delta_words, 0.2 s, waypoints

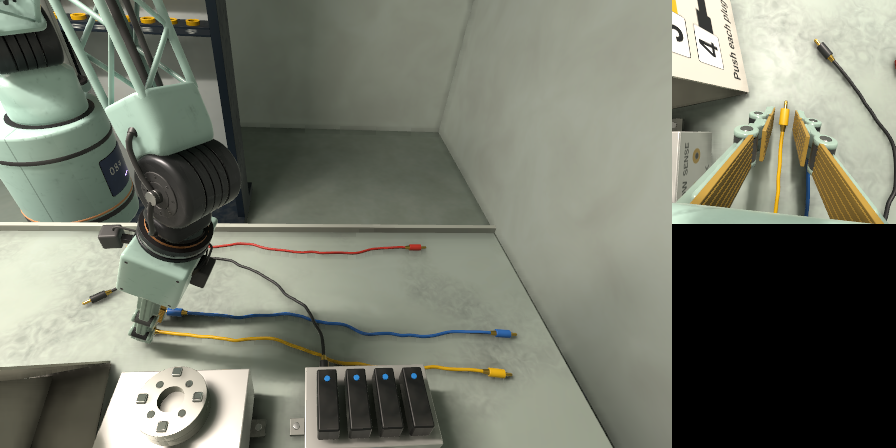R -286 560 362, -40 92 5, 11 0 99, 30. Camera 599, 4 66 75, 100 -6 0

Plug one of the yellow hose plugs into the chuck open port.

R down 10 tipaway 0
